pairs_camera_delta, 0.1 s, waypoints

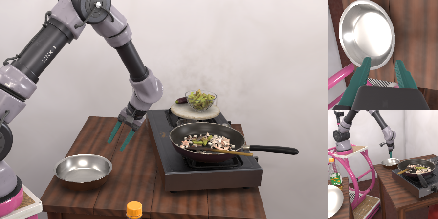R -168 121 1529, -47 77 44, 84 54 -4, 40. Camera 847, 3 -93 -36

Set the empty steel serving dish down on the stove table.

position x=+0 y=-2 z=-1 rotation rx=-0.3 ry=-0.1 rz=+0.1
